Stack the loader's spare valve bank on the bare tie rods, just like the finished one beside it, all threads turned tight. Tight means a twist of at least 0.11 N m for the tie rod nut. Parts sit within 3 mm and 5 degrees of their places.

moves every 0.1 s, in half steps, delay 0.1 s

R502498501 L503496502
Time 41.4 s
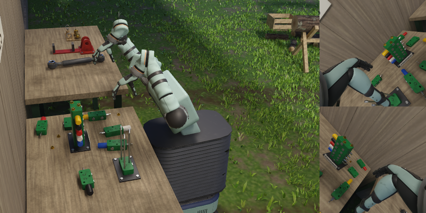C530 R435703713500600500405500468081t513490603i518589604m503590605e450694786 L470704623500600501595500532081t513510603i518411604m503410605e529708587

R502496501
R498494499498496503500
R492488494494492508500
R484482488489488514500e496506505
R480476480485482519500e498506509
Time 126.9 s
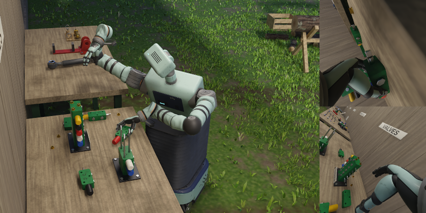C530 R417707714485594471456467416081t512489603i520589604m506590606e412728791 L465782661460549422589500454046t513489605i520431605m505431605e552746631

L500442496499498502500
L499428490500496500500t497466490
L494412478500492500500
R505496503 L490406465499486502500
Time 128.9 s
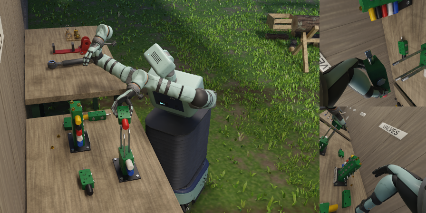C530 R417707714485594471457467416081t512489603i520589604m506590606e412728791 L472715599518549414598501521046t513489605i521431605m507431605e558711640

L512520475499488497500
L509512484501492498500
L508502493500496500500t499467490m499517495
hold
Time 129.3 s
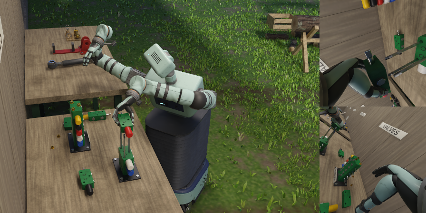C530 R417707714485594471456467416081t512489603i520589604m506590606e412728791 L474720592526549417596500529046t513489605i521431605m507431605e556713639

L504492505
hold
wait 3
L503490506
hold
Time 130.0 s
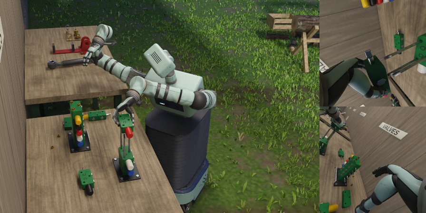C530 R417707714485594471456467416081t512489603i520589604m506590606e412728791 L474720592526549416596500529046t513490605i521431605m507431605e556714639

Lt500467491
L504492505
hold
hold
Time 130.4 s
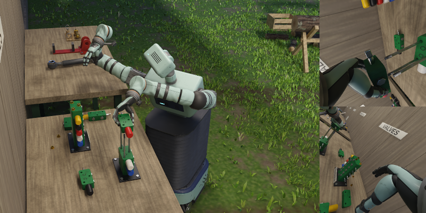C530 R417707714485594471457467416081t512489603i520589604m506590606e412728791 L474720593526549416596500529046t514490605i521431605m507431605e556714639

E513495
E539485
E572472
E603460
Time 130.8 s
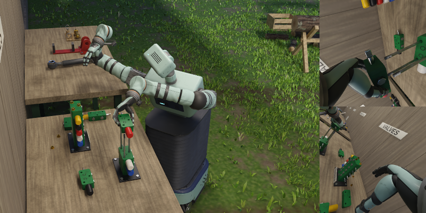C530 R417707714485594471457467416081t512489603i520589604m506590606e412728791 L474720593526549416596500529046t515490605i521431605m507431605e556714639

E624452
E632449
E624452
E602460
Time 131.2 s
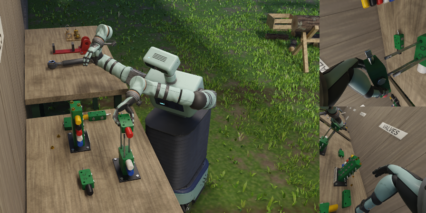C530 R417707714485594471457467416081t512489603i520589604m506590606e412728791 L474720593526549416596500529046t515490605i521431605m507431605e556714639

E569473
hold
hold
hold
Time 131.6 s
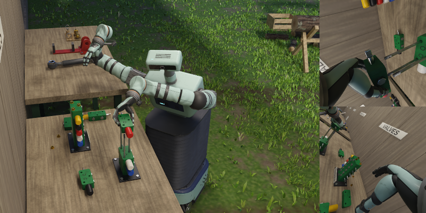C530 R417707714485594471457467416081t512489603i520589604m506590606e412728791 L474720593526549416596500529046t515490605i521431605m507431605e556714639

hold
hold
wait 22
L505494505
L505498505498498498500
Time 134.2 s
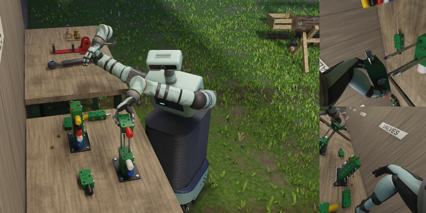C530 R417707714485594471456467416081t512489603i520589604m506590606e412728791 L474720593526549416596500529046t515490605i521431605m507431605e556714639

L507502505496498499500
L507504505496500499500
L505504505
L505502505
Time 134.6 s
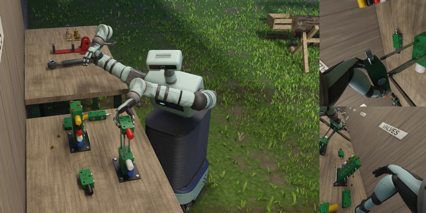C530 R417707714485594471456467416081t512489603i520589604m506590606e412728791 L474723592527546416595499530046t515490605i521431605m507431605e557714638

L503500505
L503502505
L503502505
L505502503
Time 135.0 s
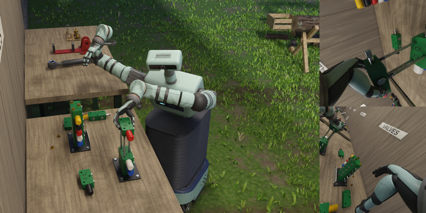C530 R417707714485594471457467416081t512489603i520589604m506590606e412728791 L474725593527546415595499530046t515490605i521431605m507431605e557715637

L505502503
L503502505
hold
L503492505
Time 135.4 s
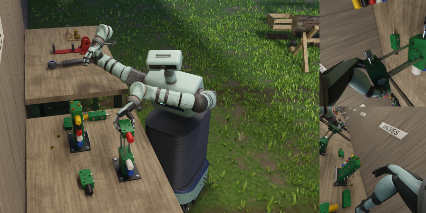C530 R417707714485594471457467416081t512489603i520589604m506590606e412728791 L474727593527546416595499530046t515490605i521431605m507431605e558716637

hold
hold
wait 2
L503510503
L503530503
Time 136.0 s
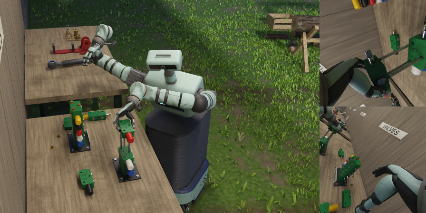C530 R417707714485594471457467416081t512489603i520589604m506590606e412728791 L474727593527546415595499530046t515490605i521431605m507431605e558717637

L505550503e500522490
L505562503e502524489
L503566505
L503564505
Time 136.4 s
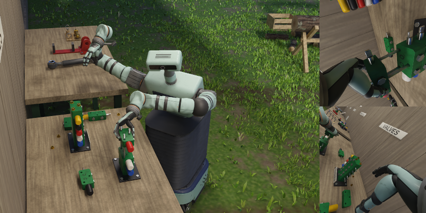C530 R417707714485594471456467416081t512489603i520589604m506590606e412728791 L474741592527546415595499530046t515490605i521431605m507431605e559721635

L503554505
L505542503
L505528503
L503516505
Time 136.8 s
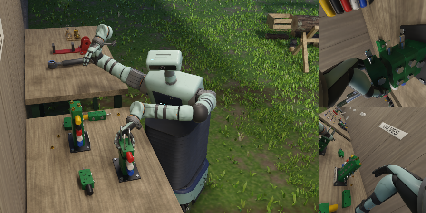C530 R417707714485594471457467416081t512489603i520589604m506590606e412728791 L475754592527546415595499530046t515490605i521431605m507431605e559727632

L503504505
hold
L503494503
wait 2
L503492503
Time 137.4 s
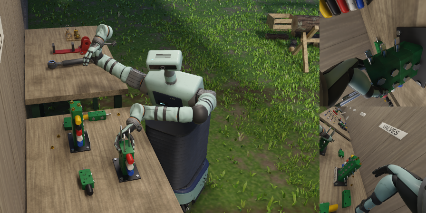C530 R417707714485594471456467416081t512489603i520589604m506590606e412728791 L475756593527546416595499530046t514490605i521431605m507431605e559729632

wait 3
L502496502t499470493i498515498m499515497
Lt499486498i499507500m499507499
Lt500501500i500499500m500499500
Li500499500
Lt500501500i500498500m500498500
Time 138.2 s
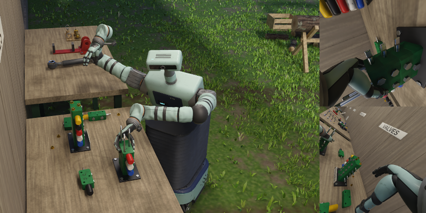C530 R417707714485594471456467416081t512489603i520589604m506590606e412728791 L474756593527546415595499530049t515492605i521430605m506430605e559729632

Lt500501500i500498500m500498500
Lt500503500i500496500m500496500
Lt499509500i500492500m500491500
Lt499513500i499487500m499487500
Lt499515499i499486499m499485500
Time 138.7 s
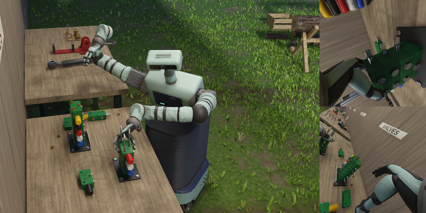C530 R417707714485594471456467416081t512489603i520589604m506590606e412728791 L474756593527546415595499530062t514498605i521423606m507423606e559729632

Lt499511498
hold
hold
hold
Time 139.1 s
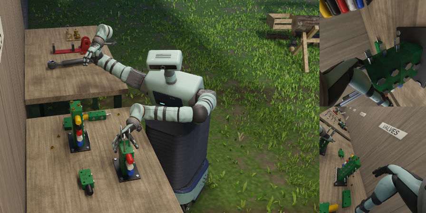C530 R417707714485594471456467416081t512489603i520589604m506590606e412728791 L474756593527546415595499530081t513510603i520411604m506411606e559729632

hold
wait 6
L501488512
L496476528
L489466545
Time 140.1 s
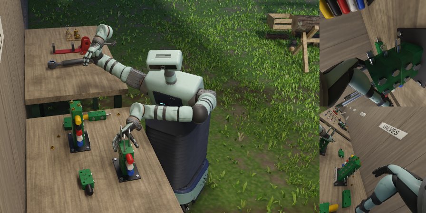C530 R417707714485594471457467416081t512489603i520589604m506590606e412728791 L474755594527546415595499530081t513511603i520411604m506410605e558729632

L484460561
L483448565
L482438561
L490424541
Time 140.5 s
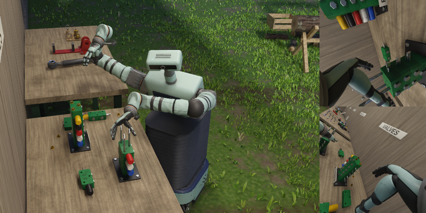C530 R417707714485594471456467416081t512489603i520589604m506590606e412728791 L470746607527546415595499530081t513511603i520411604m506410605e554723635

L498412517
L503412503e496464519
L504422501e496466519
L502434502
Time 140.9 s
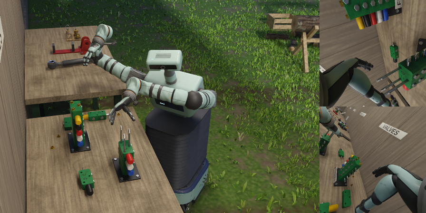C530 R417707714485594471457467416081t512489603i520589604m506590606e412728791 L469728610527546416595499530081t513511603i520411604m506410605e551715640

L502448502
L502466502
hold
hold
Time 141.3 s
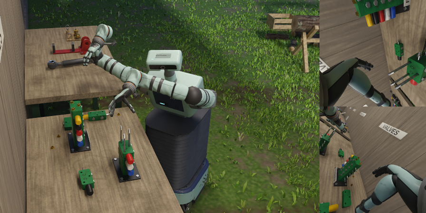C530 R417707714485594471456467416081t512489603i520589604m506590606e412728791 L469719611527546416595499530081t513511603i520411604m506410605e551710643

hold
hold
L504496499
L504498499
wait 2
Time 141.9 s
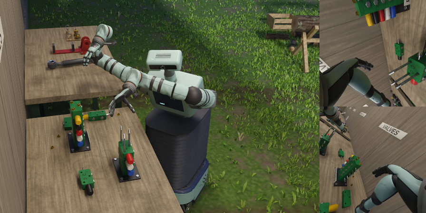C530 R417707714485594471457467416081t512489603i520589604m506590606e412728791 L469719610527546415595499530081t513511603i520411604m506410605e551711643

hold
B500501499
B501506495
B502512489
B502519484
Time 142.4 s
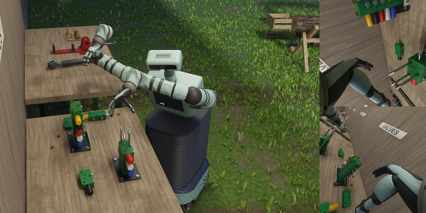C530 R417707715485594470456467417081t512489603i520589604m506590606e413728791 L468719610526546415596499529081t513511603i520411604m506410605e551711642

B503525479
B505531473
B506537468
L502498499 B506542463
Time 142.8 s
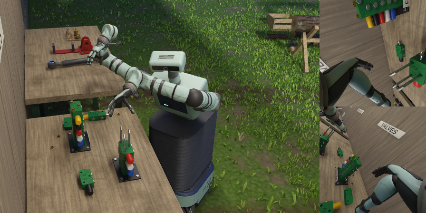C530 R423707716483594472451467420081t512489603i520589604m506590606e423728793 L468719609521546414597499523081t513511603i520411604m506410605e552711636

B507547459
B509552455
B510556451
B510559448
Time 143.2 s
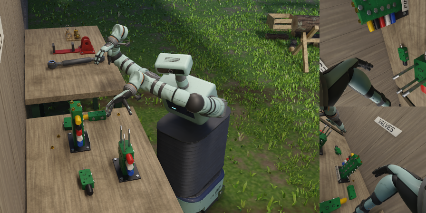C530 R434707719480594474441467426081t512489603i520589604m506590606e444728795 L465719608510546412599499511081t513511603i520411604m506410605e552711623

B510563445
B511566443
B512568441
B513569439
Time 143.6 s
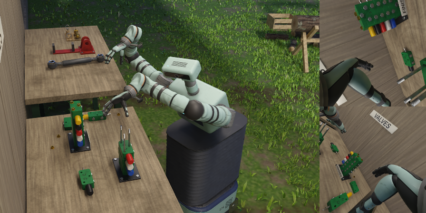C530 R450707721475594478430467437081t512489603i520589604m506590606e472728794 L461719606495546411600499494081t513511603i520411604m506410605e549711607

B513570438
B513571438
B513571438
B512570439
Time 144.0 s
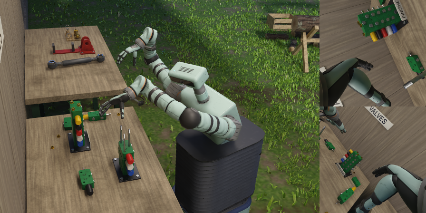C530 R467707720472594483419467452081t512489603i520589604m506590606e503728788 L456719604478546414597499475081t513511603i520411604m506410605e543711589

B512569440
B512567441
B511564443
B511562446
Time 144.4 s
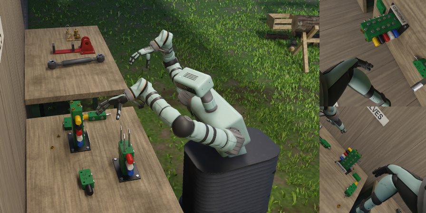C530 R484707715469594488412467467081t512489603i520589604m506590606e531728776 L452719603463546420591499458081t513511603i520411604m506410605e534711573

B510559449
B509554452
B508550456
B507545461
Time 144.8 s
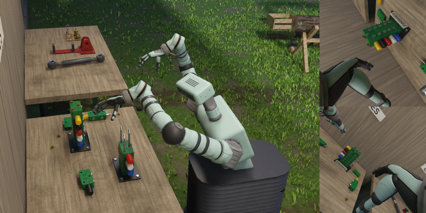C530 R497707709468594494407467482081t512489603i520589604m506590606e554728761 L448719604450546426583499444081t513511603i520411604m506410605e524711560

B506540465
B506535470
B505529475
B503523480
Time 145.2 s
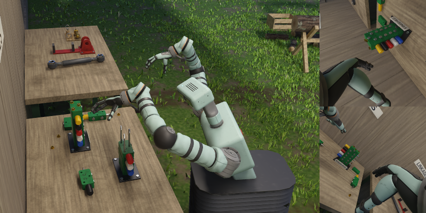C530 R505707703467594497406467492081t512489603i520589604m506590606e567728749 L445719604443546432576499435081t513511603i520411604m506410605e516711553

B502517485
B501510491
hold
hold
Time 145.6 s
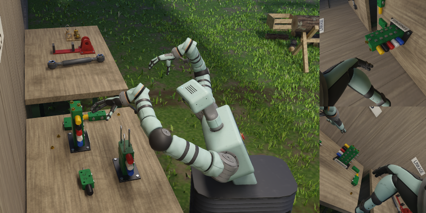C530 R509707701467594499406467497081t512489603i520589604m506590606e573728744 L444719604439546435573500432081t513511603i520411604m506410605e512710550

hold
hold
hold
hold
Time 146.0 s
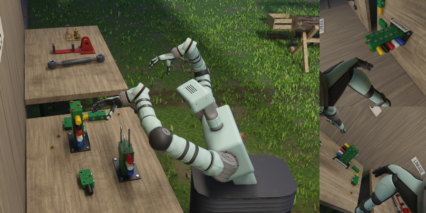C530 R509707701467594499406467497081t512489603i520589604m506590606e573728744 L444719605440546435573499432081t513511603i520411604m506410605e512711550

hold
hold
hold
hold
hold
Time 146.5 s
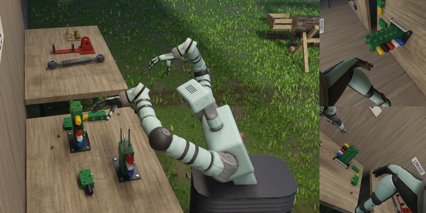C530 R509707701467594499406467497081t512489603i520589604m506590606e573728744 L444719605440546435573499432081t513511603i520411604m506410605e512711550

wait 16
L500500494507498498500
L498502487516498497500
L496506480522496496500
L493508477528494496500
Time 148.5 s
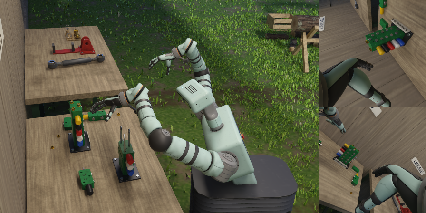C530 R509707701467594499406467497081t512489603i520589604m506590606e573728744 L443720604441551437574502432081t513511603i520411604m506410605e512711548

L491510474533494494500
L492510472534492492500
L492510470536492492500
L491512470536492492500
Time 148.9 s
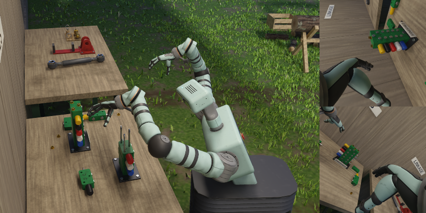C530 R509707701467594499406467497081t512489603i520589604m506590606e573728744 L441723599447567448577514438081t513511603i520411604m506410605e512714542

L491512468536492492500
L491512470536490492500
L492512470534490492500
L493512469533490494500
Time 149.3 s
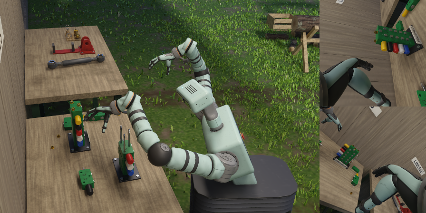C530 R509707701467594499406467497081t512489603i520589604m506590606e573728744 L439727594454582465582525449081t513511603i520411604m506410605e512718534

L493516469533488494500
L493516469534488492500
L493516469536488492500
L493518469534488492500
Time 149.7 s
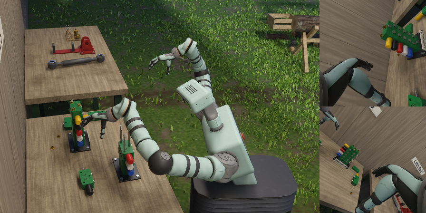C530 R509707701467594499406467497081t512489603i520589604m506590606e573728744 L437731588461591484588531464081t513511603i520411604m506410605e513722527

L493520469534488492500e507520471
L493520469534488492500e510520469
L496522467534488492500
L496524467534486492500
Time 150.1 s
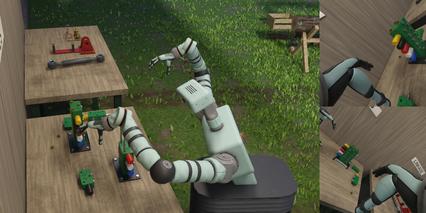C530 R509707701467594499406467497081t512489603i520589604m506590606e573728744 L435736582467594506592533481081t513511603i520411604m506410605e515726519

L495526469534486492500
L497528470532486491500
L497532468532486491500
L498534466534486492500
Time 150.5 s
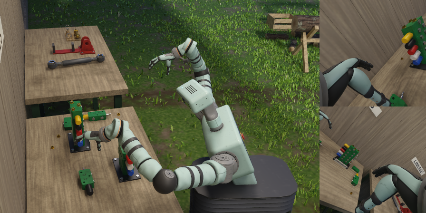C530 R509707701467594499406467497081t512489603i520589604m506590606e573728744 L434742576472592526596529499081t513511603i520411604m506410605e518732512

L500538466532486491500
L499542468532486491500
L501544471532484491500
L501546475533484489500
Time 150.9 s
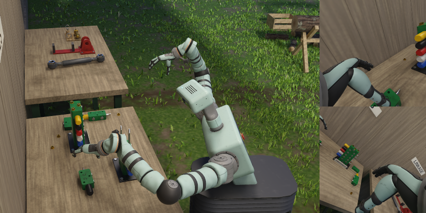C530 R509707701467594499406467497081t512489603i520589604m506590606e573728744 L433751569474585546596521516081t513511603i520411604m506410605e522738505

L502546480530486491500
L501546484526490491500
L502540488522492490500
L502532492518492491500
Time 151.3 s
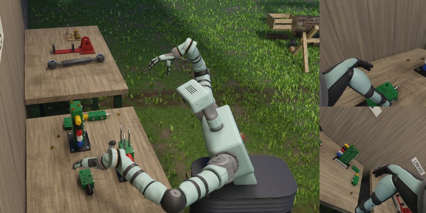C530 R509707701467594499406467497081t512489603i520589604m506590606e573728744 L433762565474575561595509529081t513511603i520411604m506410605e525745500

L504524495514494494500
L503516497509496497500e500506500
L501508496504498499500
hold
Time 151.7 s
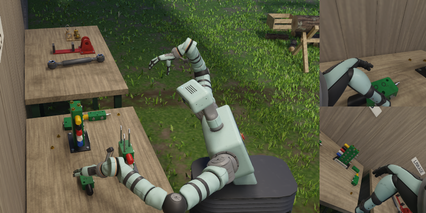C530 R509707701467594499406467497081t512489603i520589604m506590606e573728744 L433768564475569568594500534081t513511603i520411604m506410605e527747499

hold
hold
hold
L504496501
L503496503
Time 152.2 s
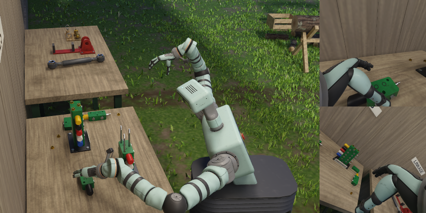C530 R509707701467594499406467497081t512489603i520589604m506590606e573728744 L433768564475568569594500535081t513511603i520411604m506410605e527747499

hold
L502496501
hold
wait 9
L501516503t500494502i500502501m500502500
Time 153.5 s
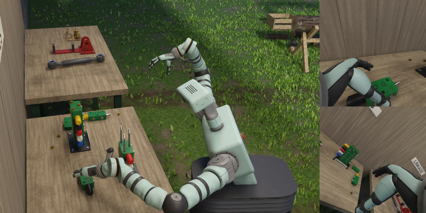C530 R509707701467594499406467497081t512489603i520589604m506590606e573728744 L433768564475568569594500535081t513511603i520411604m506410605e527747499

L498536506t500490502i500505501m500505500
L498542506t500491501
L498542506500498500500i500505500m500504500
L500534506t500497500i500505500m500505500
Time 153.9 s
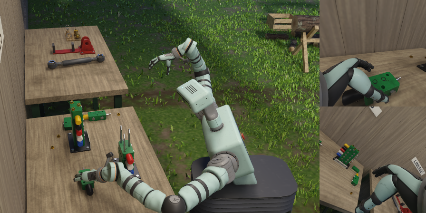C530 R509707701467594499406467497081t512489603i520589604m506590606e573728744 L432776566475568568594500535074t513502605i520416605m506415605e526751499

L501526504t499496500
L501512503t500495500i500505500m500505500
Lt500496500i500505500m500505500
Lt500496500m500505500
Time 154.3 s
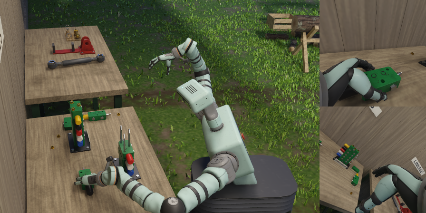C530 R509707701467594499406467497081t512489603i520589604m506590606e573728744 L432781566474568568594500535064t513498605i520422605m505420605e525754500

L503496499t500496500i500505500m500505500
Lt500496500i500505500m500505500
Lt500496500i500505500m500505500
Lt500496500i500505500m500505500
